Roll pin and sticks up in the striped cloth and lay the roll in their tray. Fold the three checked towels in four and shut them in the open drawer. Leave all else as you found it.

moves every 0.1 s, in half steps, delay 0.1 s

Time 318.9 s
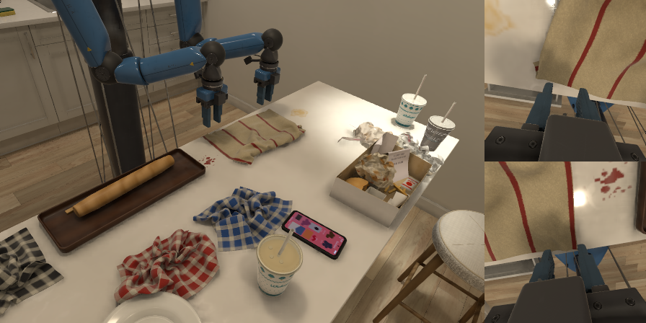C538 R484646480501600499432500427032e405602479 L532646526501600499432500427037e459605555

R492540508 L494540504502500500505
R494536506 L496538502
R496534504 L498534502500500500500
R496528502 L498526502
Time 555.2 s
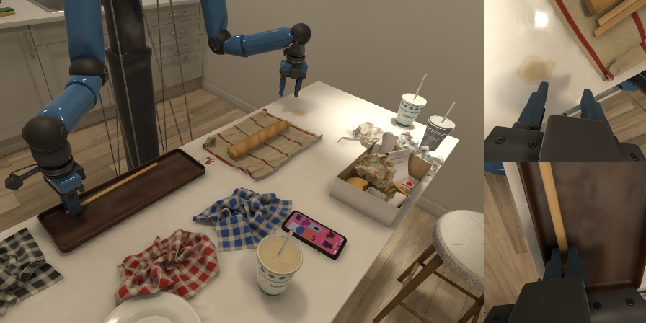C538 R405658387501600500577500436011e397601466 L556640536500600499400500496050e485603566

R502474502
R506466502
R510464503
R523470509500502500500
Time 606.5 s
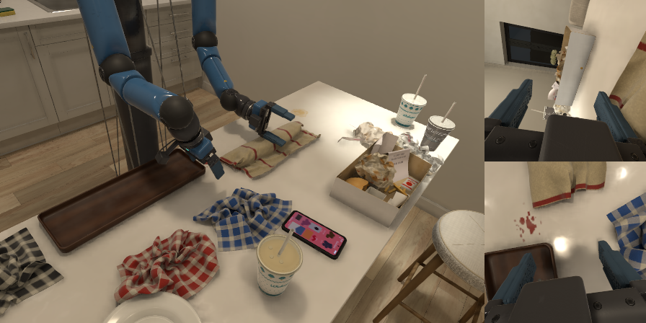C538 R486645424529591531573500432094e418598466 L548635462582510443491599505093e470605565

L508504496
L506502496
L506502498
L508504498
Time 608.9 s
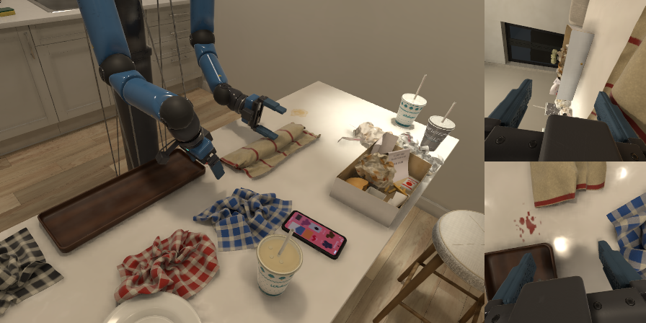C538 R486645424529591531573500432094e418598466 L541634468582510443491599506094e467606574

hold
hold
L500500500
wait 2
L500502500
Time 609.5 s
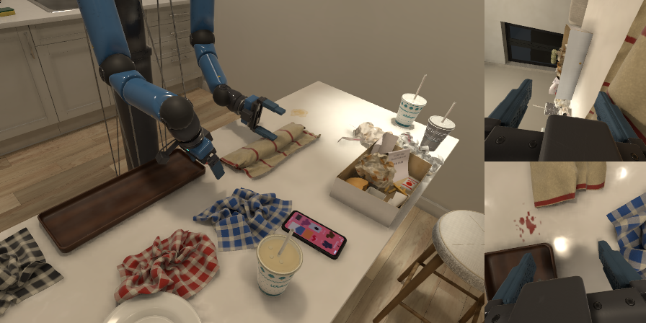C538 R486645424529591531573500432094e418598466 L541635468582510443491599505094e467606574

L500504500
L500504500
L500506502
hold
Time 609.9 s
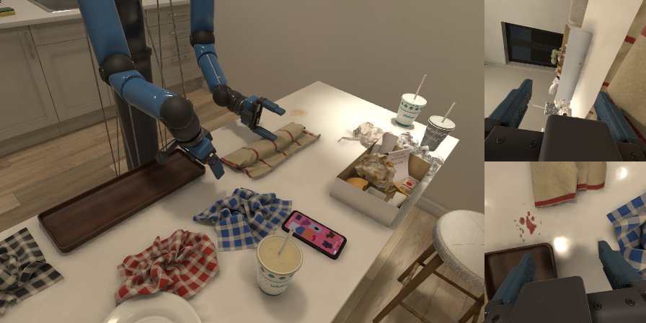C538 R486645424529591531573500432094e418598466 L541635468582510443492600505093e467606574

hold
L502506498
L504506496
L506504496
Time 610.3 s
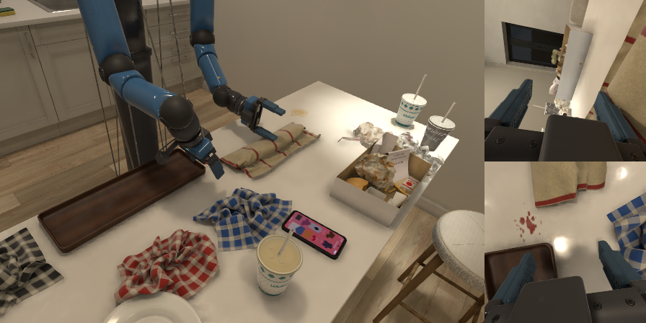C538 R486645424529591531573500432094e418598466 L541635468582510443492600505093e467606573

L506506496
L506506496
L506506496
L506506496
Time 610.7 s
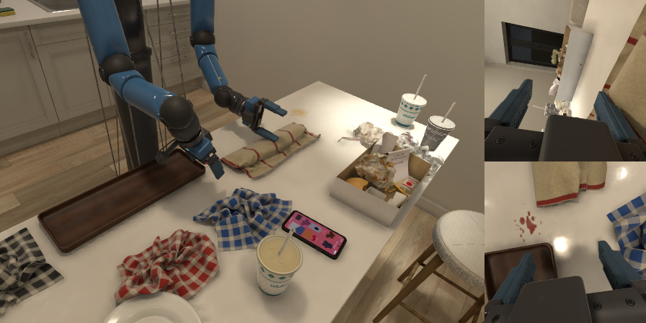C538 R486645424529591531573500432094e418598466 L542635467582510443492600505093e468606572

L506506496
L506506496
L506506496
L506506496
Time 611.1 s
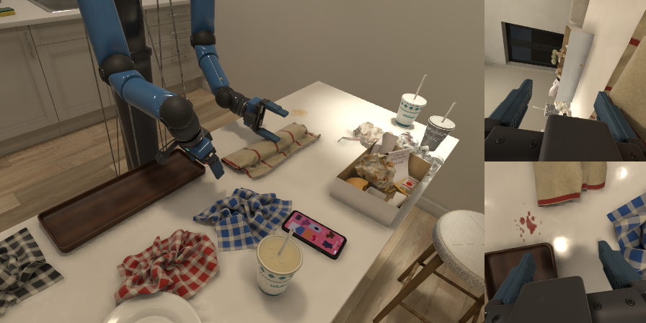C538 R486645424529591531573500432094e418598466 L543635466582510443492600505093e468606570

L506506496
L506506496
L506506496
L506506496
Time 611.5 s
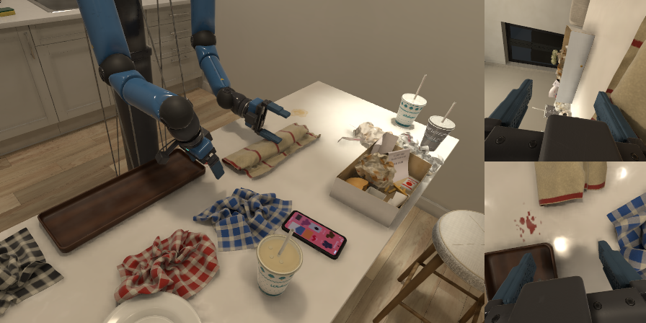C538 R486645424529591531573500432094e418598466 L545635465582510443492600505093e469605569

L506506496
L506506496
L506506496
L508506496
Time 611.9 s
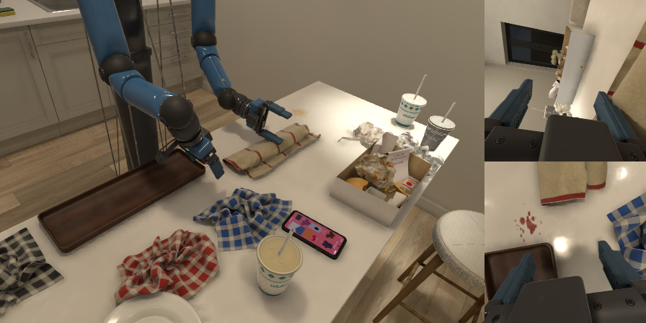C538 R486645424529591531573500432094e418598466 L546635463582510443492600505093e469605567

L508506496
L506506496
L506506496
L506506496
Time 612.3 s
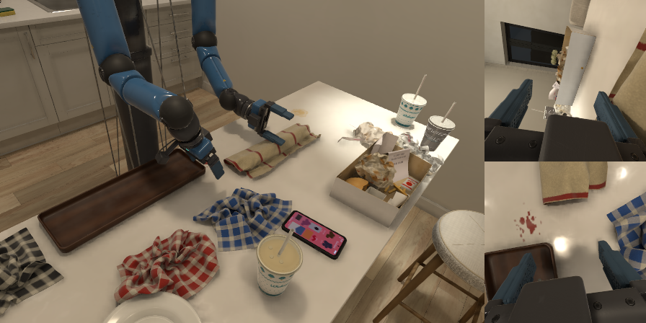C538 R486645424529591531573500432094e418598466 L547635462582510443491600505093e470605566

L506506498
L506506498
L506506496
L506506496
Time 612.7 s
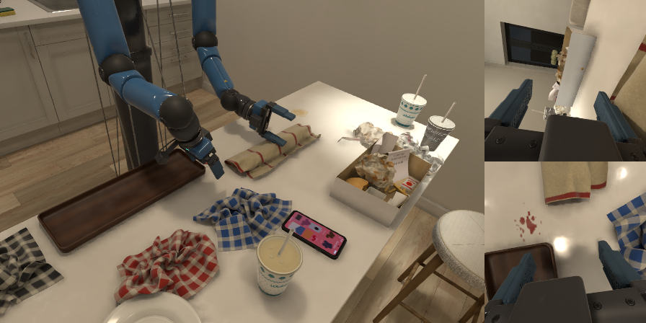C538 R486645424529591531573500432094e418598466 L548635461582510443491600505093e471605565

L506506496
L506504496
L506506496
L506506496
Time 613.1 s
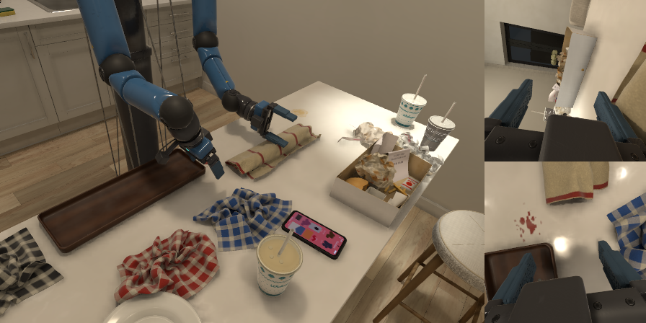C538 R486645424529591531573500432094e418598466 L549635460582510443491599505093e471605563

L506504496
L506504498
L506504498
L506506496
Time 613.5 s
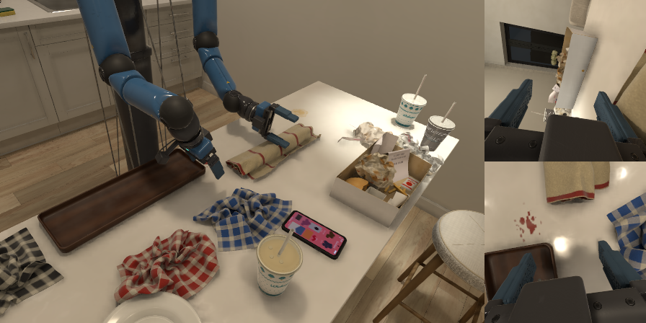C538 R486645424529591531573500432094e418598466 L550635459582510443491599505093e472605562

L508506496
L506504498
L506504498
L506506496
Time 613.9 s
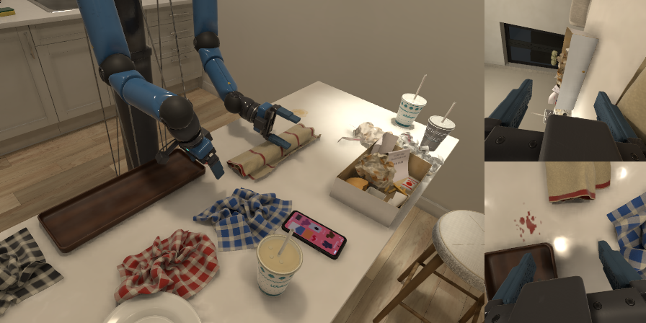C538 R486645424529591531573500432094e418598466 L552635458582510443492599505093e473605561

L506504496
hold
hold
hold
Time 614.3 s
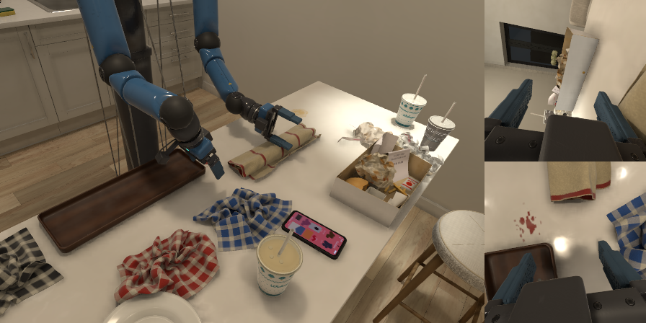C538 R486645424529591531573500432094e418598466 L552635457582510443491599505093e473604560

L500504502
L502506500
L504506498
L506506498
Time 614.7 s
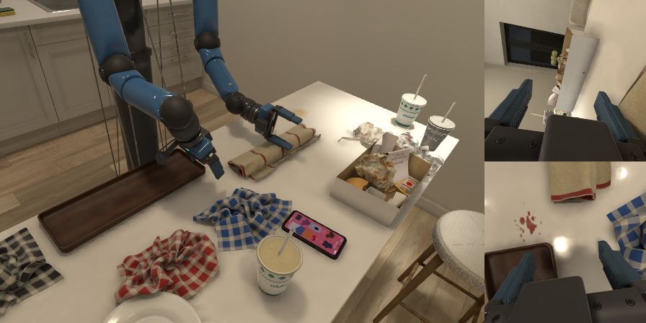C538 R486645424529591531573500432094e418598466 L553635457582510443491599505093e473604559

L506506496
L506506496
L506506496
L506504498
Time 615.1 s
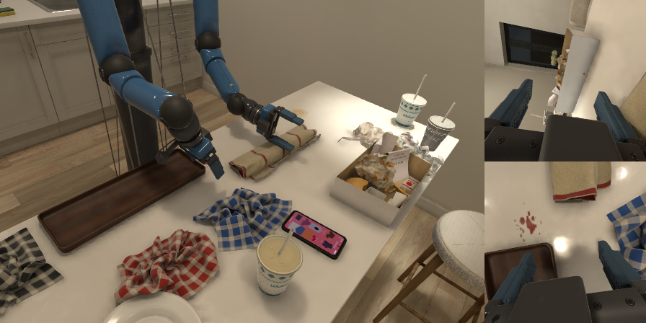C538 R486645424529591531573500432094e418598466 L554635456582510443491599505093e474604558

L506506498
L506506496
L506504496
L506504498
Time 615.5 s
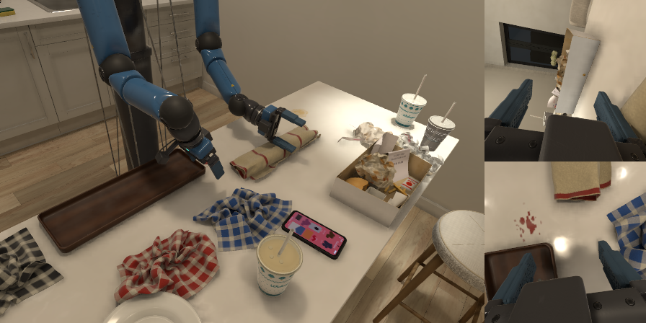C538 R486645424529591531573500432094e418598466 L555635454582510443491599506093e475604556

L506506498
L506504496
L506504496
L506504498
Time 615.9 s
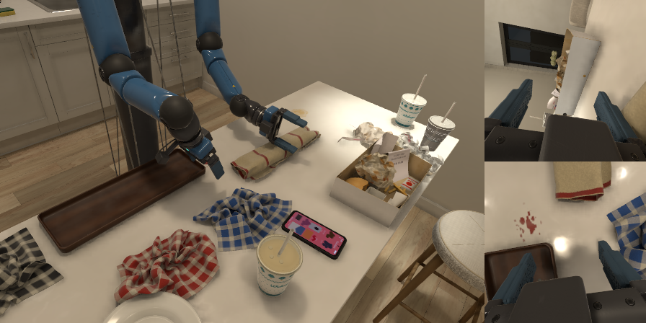C538 R486645424529591531573500432094e418598466 L556635453582510443491599506093e476603555

L506504498
L506504496
L506504496
L506504496
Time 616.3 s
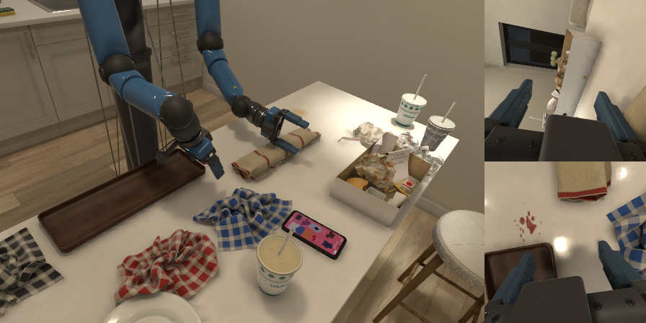C538 R486645424529591531573500432094e418598466 L558635452582510443491599506093e477603553

L506504496
L506504498
L506504498
L506506496
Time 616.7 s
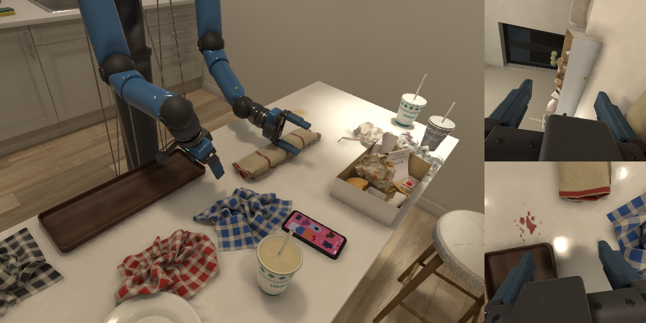C538 R486645424529591531573500432094e418598466 L559635451582510443491599505093e477602552

L506506496
L506504496
L506504496
L506504496
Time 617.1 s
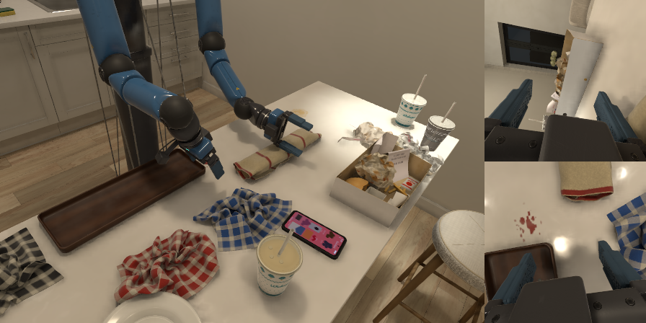C538 R486645424529591531573500432094e418598466 L560635450582510443491599506093e479602550

L506506498
L506504498
L504504498
L506504496
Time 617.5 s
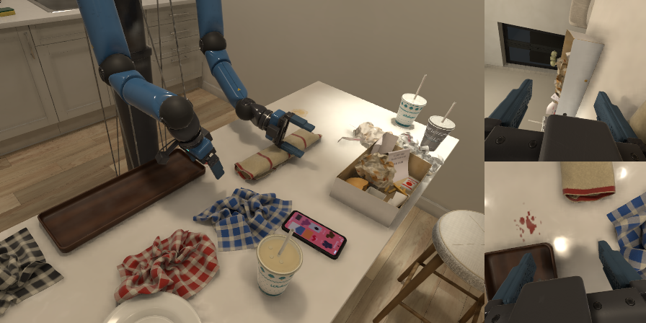C538 R486645424529591531573500432094e418598466 L561636449582510443491599505093e479601549

L506504496
L506504496
L506504498
L506506498
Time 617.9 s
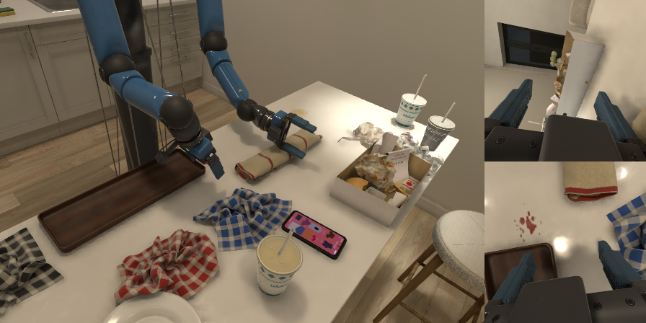C538 R486645424529591531573500432094e418598466 L563636447582510443491599506093e480601547

L506506498
L504504498
hold
hold
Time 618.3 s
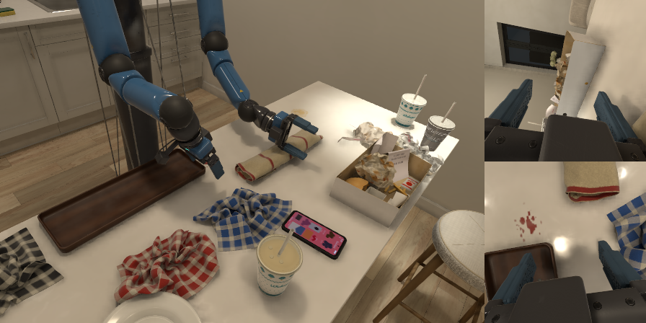C538 R486645424529591531573500432094e418598466 L563636447582511443491599506093e481600546

hold
hold
R504498500 L498490504
R508496500 L496476506500500500500
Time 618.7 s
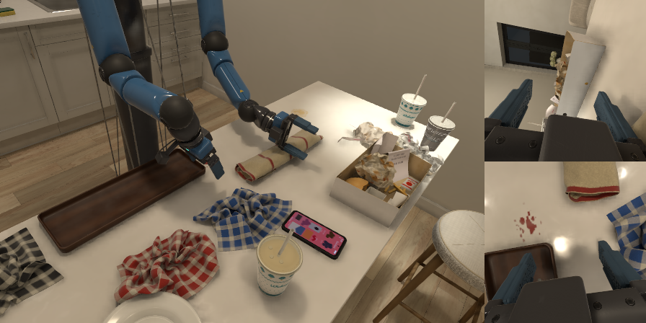C538 R486645424529591531573500432094e418598466 L563635447582511443491599506094e481600547

R512492501 L496468508502500506500
R514490501 L493470512507502512500
R514490501 L495478516511504515500
R514492501 L497486520513506519500
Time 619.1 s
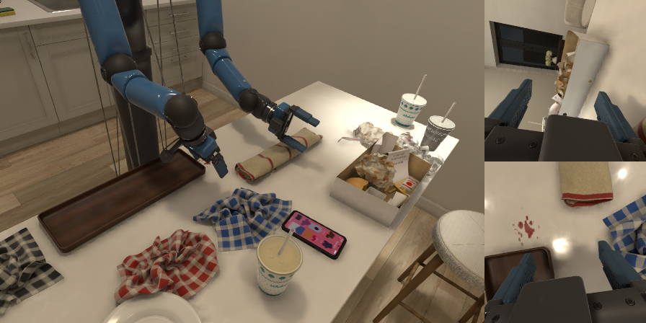C538 R489644424529591531573500432094e420597465 L562629450580520443483598511094e478602552

R514492499 L501490524515506521500
R516494499498500502500 L506496530515506523500
R516494501 L508496536517508525500
R516492501 L510498542518508527500
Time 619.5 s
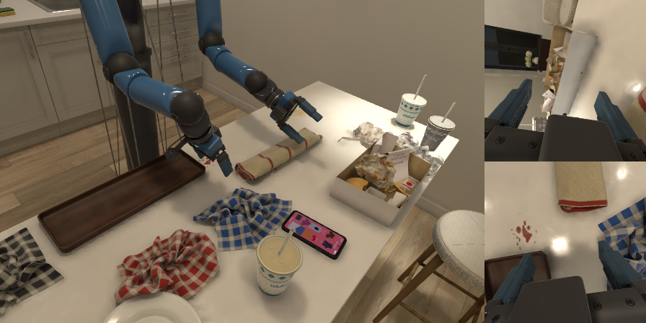C538 R493642424528591530573500432094e422596464 L563628456572540443467591523094e478603557

R518492501 L510500543518508527500
R518494501 L512500545519508527500
R516496501 L514500543519508527500
R516496501 L514504541518508527500
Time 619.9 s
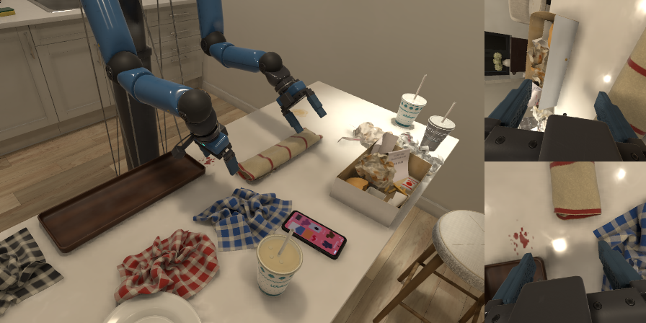C538 R497641424528591530573500432094e424595463 L566628466557562446451579538094e481603557

R518496501 L514506541516508529500
R518498501 L514506539514506529500
R516498501498500500500 L514508539514506529500
R516498501 L514510539514508531500
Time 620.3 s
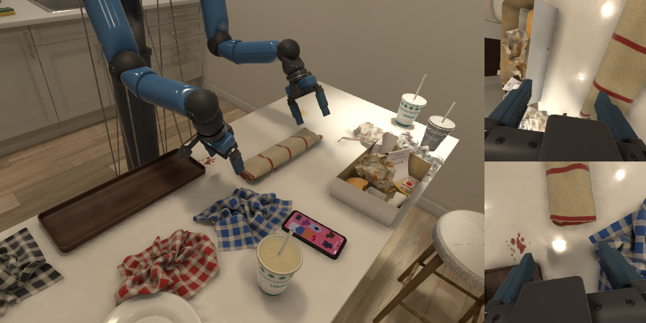C538 R500641424528591530573500432094e426594462 L568629474541576450439564547094e485602556

R518500501498500502500 L516512539512508531500
R518500501 L516514539512508531500
R518500503 L518516541512506531500
R516500503 L518518541514506529500
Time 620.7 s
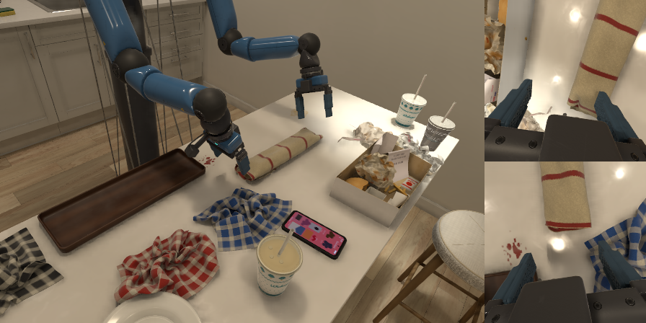C538 R505641425527592529573500432094e430592461 L573633484516589457429541557094e498597552

R518498501498500500500 L518520541514508529500
R518498501 L518520541512508531500
R516500503498500502500 L520520543512506531500
R518500503 L522522543512506529500
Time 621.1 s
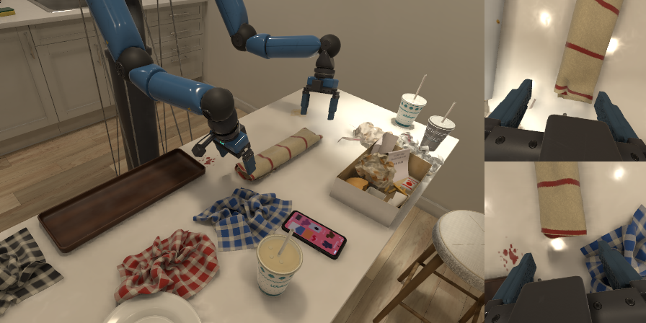C538 R508641425526592528573500432094e433590461 L577637493492593465425518564094e511591550

R516500503 L522522541512508527500
R512500501 L518518533509506522500
R508498500 L511510521507502514500
R502498500
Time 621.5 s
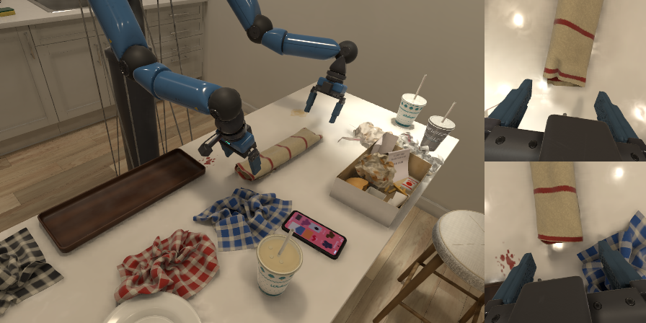C538 R512641425526593528573500432094e435589460 L581641500475593472426501568094e522582549

hold
L498500500500500500500
hold
hold
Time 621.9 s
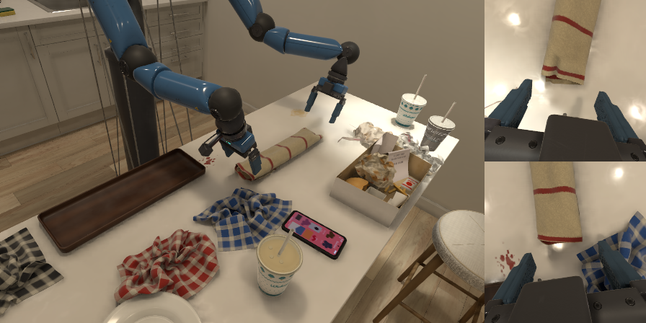C538 R511641425526592528573500432094e435589460 L581641500474592472426500568094e523582549

hold
hold
L500500500
hold
L500500500
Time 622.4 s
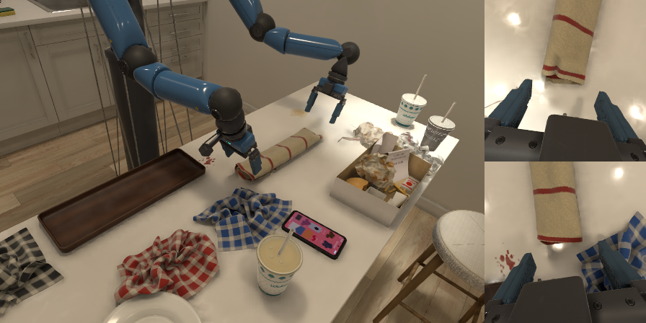C538 R511641425526592528573500432094e435589460 L581642500474593472426500568094e523582549

hold
hold
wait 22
R504506506496500504500 L496506494504500496500
R507514512492500508500 L491514488508500492500
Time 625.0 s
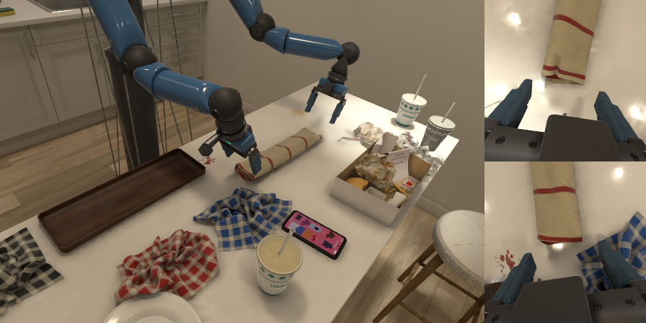C538 R512641425526593527573500432094e435589460 L581642500475593472426500568094e522582548

R511522519487500511500 L485520485511502489500
R511528523485500513500 L483526483515500485500
R511530523485500515500 L487526483517500483500
R511528517483500515500 L487526487517500485500
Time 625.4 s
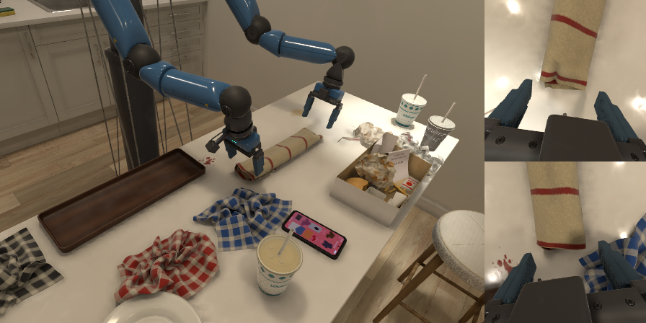C538 R514645429518596520573500432094e437589463 L578646497482596480426501568094e518584546

R509526512485500515500 L491524490515500485500
R504524508487500513500 L494522494513500487500
R502520506488500509500 L496520494510500491500
R502520506492500506500 L496520496506500496500
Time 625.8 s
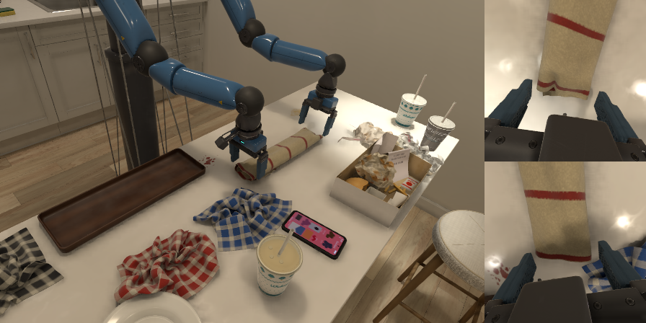C538 R516652432507600507573500432094e442587467 L576652494494600493427500568094e513586542

R502520504494500504500 L498518498506500496500
R502518502494500504500 L498518498506500494500
R502516502494500504500 L498516498504500494500
R500516502496500504500 L498516500504500496500
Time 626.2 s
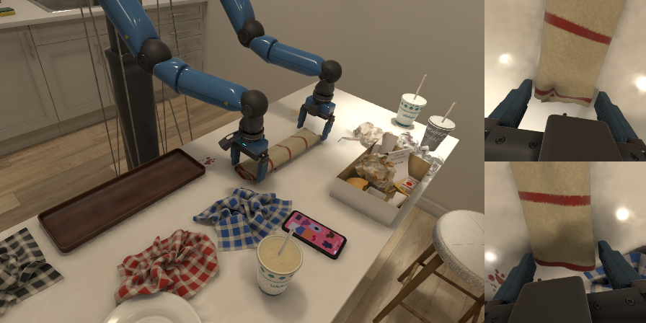C538 R516656433503600503573500432094e445586468 L576657494497600497427500568094e512586541

R500512502496500504500 L500512500504500498500
R500508500 L500506500504500498500
L500502500
hold
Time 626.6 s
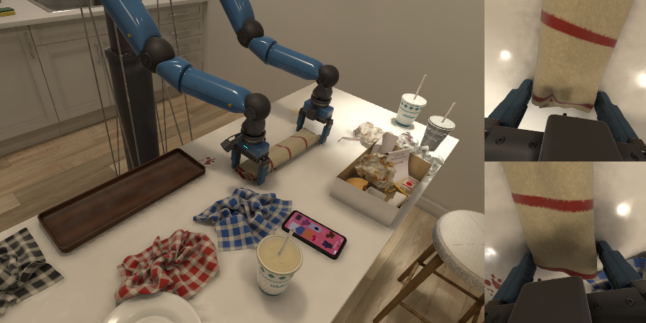C538 R516659433500600500573500432094e446585468 L576659494500600500427500568094e512586540

hold
hold
hold
hold
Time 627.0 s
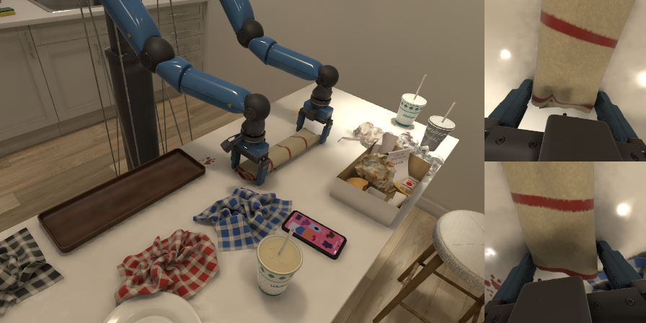C538 R516659433500600500573500432094e446585468 L576659494500600500427500568094e512586540

L498498502
hold
hold
hold
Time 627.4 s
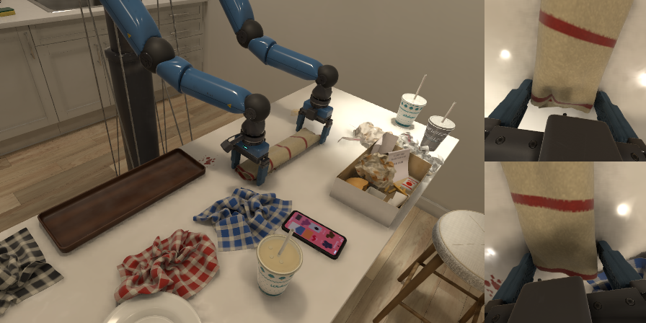C538 R516659433500600500573500432094e446585468 L576659494500600500427500568094e512586540

hold
hold
hold
hold
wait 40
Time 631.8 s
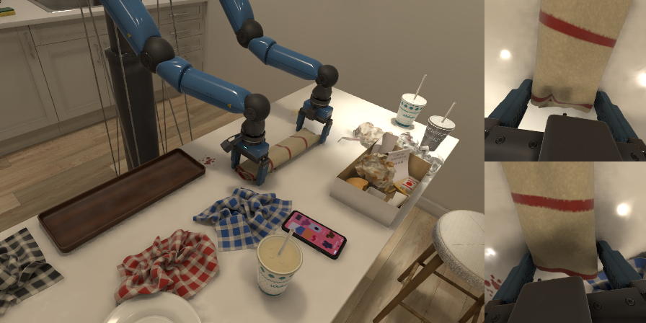C538 R516659433500600500573500432094e446585468 L576659494500600500427500568094e512586540

hold
hold
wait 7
R500502498500500500494 L500502500500500500494
R502504498 L500506498
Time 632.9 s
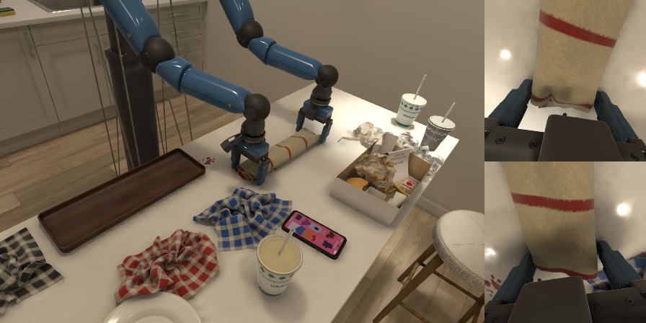C538 R516659433500600500573500432094e446585468 L576659494500600500427500568094e512586540

hold
R502500500498500500494 L500500500500500500494
hold
R500498500500500500500 L500500500500500500497
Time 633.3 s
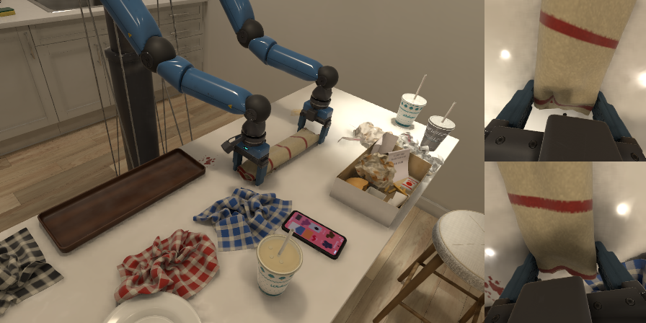C538 R517660433500600500573500432082e447584468 L576659493500600500427500568082e512586540

hold
hold
R498500500500500500494 L500500500500500500494
R500500500
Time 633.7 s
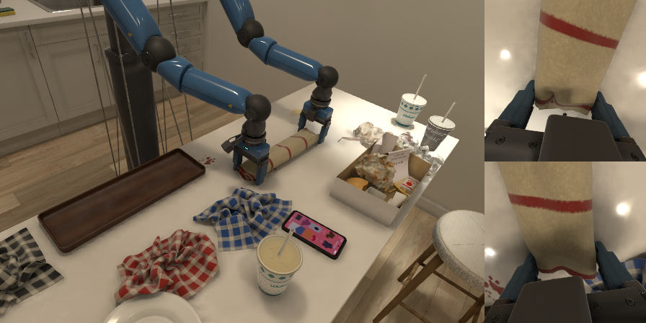C538 R517659433500600500573500432076e446584468 L576660493500600500427500568073e513586540

R500500500500500500497
hold
hold
hold
R500500500500500500494 L500498500500500500494
